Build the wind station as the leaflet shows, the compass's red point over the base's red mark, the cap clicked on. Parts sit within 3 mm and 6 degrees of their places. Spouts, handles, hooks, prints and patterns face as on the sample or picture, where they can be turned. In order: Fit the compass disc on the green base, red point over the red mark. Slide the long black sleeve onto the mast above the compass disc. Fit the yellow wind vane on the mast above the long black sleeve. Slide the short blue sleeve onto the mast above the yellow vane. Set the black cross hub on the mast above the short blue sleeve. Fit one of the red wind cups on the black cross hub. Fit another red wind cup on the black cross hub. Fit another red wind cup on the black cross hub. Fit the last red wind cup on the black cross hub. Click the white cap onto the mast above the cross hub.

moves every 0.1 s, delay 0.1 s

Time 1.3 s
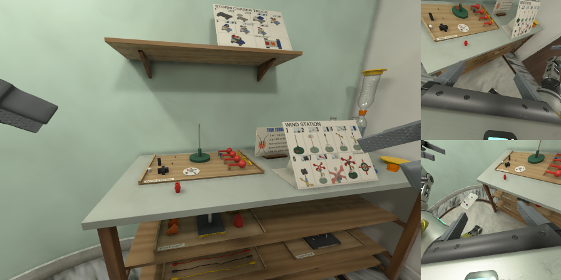C515 R546517287427551546556504583110e621551275 L449509293555558560581482444110e384539250 E482514

hold
R500499500 L500499500
R500495500e500495500 L500495500e500495500
R500490500e500490500 L500490500e500490500
R500486500e500486501 L500486500e500486500
R500483500e500482499 L500482500e500483500
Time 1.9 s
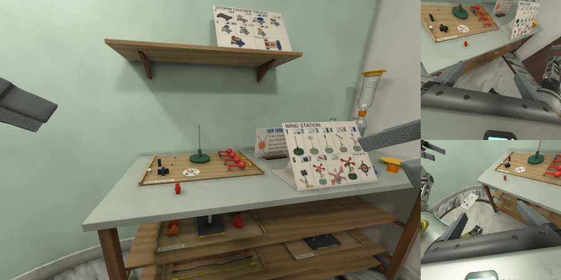C515 R546517287427551546556504583110e621550275 L449508293555558560581482444110e384538251 E482514

R500478500e501478498 L500478500e501479501
R500477500e501477498 L500477500e501478501
R500480500e500480499 L500480500e500480501
R500480500e500480500 L500480500e500480500
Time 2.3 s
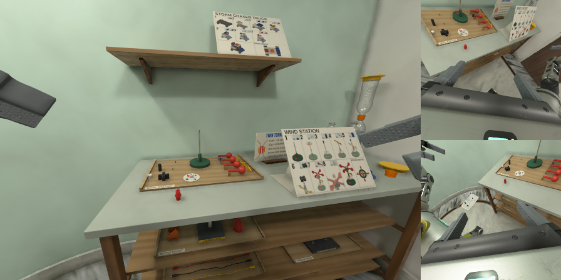C515 R546515287428551547556504583110e621548274 L449507293555558560581482444110e384537251 E482514

R500481500e500481501 L500482500e500481500
R500481500e500482500 L500482500e500482500
R500482500e500482500 L500482500e500482500
R500483500e500482501 L500482500e499481499
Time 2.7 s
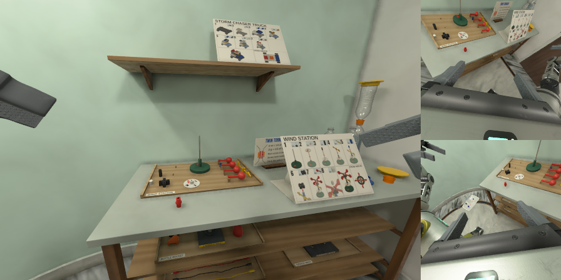C515 R546515287427551546556504583110e621548274 L449507293555558560581482444110e384537251 E482514

R500481500e500481500 L500481500e500480500
R500479500e500479500 L500478500e500479500
R500480500e500480500 L500480500e500480500
R500481500e500481500 L500482500e500481500
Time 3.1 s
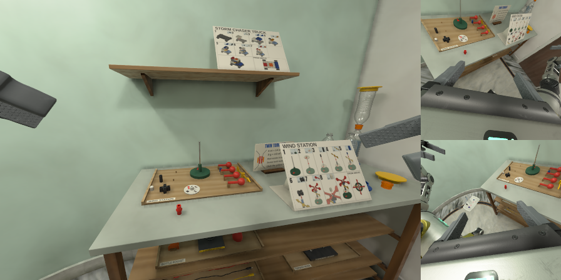C515 R546516287427551546556504583110e621548274 L449507293555558560581482444110e384537251 E482514

R500480500e500480500 L500480500e500480500
R500479500e500479500 L500479500e500479500
R500479500e500479500 L500479500e500479500
R500479500e500479500 L500479500e500479500
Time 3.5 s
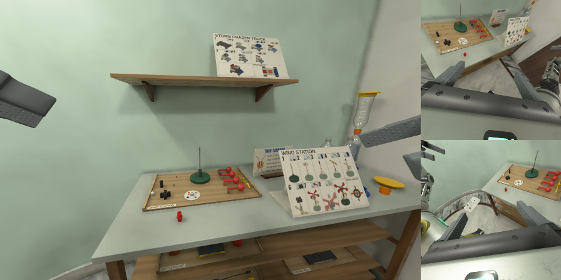C515 R546516287427551546556504583110e621548274 L449507293555558560581482444110e384537251 E482514

R500480500e500480501 L500480500e500480500
R500482500e500482501 L500482500e500482500
R500484500e500484500 L500484500e500484500
R500484500e500484500 L500484500e500484500
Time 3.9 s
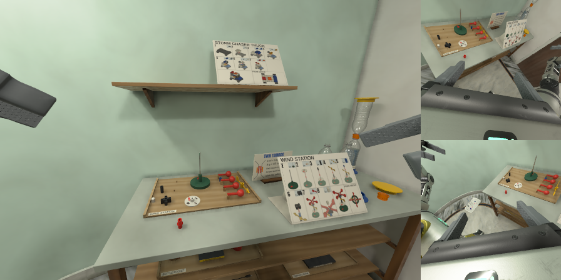C515 R546515287427551546556504583110e621548274 L449507293555558560581482444110e384537251 E482514

R500484500e500484500 L500483500e500483500
R500483500e500483500 L500483500e500483500
R500483500e500483500 L500483500e500483500
R500483500e500483500 L500483500e500483500
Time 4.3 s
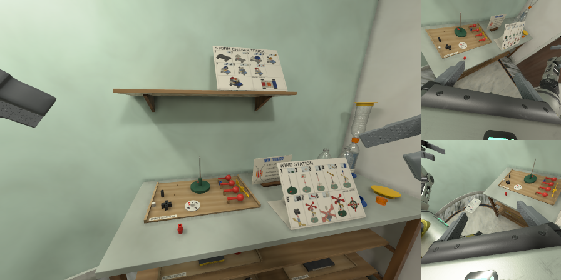C515 R546516287427551546556504583110e621548274 L449507293555558560581482444110e384537251 E482514

R500484500e499484501 L500484500e499484499
R500487500e498488503 L500488500e498486498
R500493500e498493503 L500492500e498492498
hold
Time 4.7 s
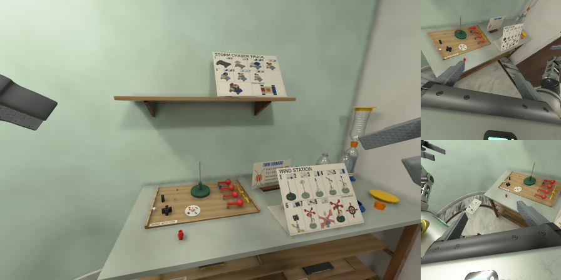C515 R546518287427551546556504583110e621551275 L449509293555558561581482444110e383540250 E482514

R500499500
L500499500
R500499500
hold
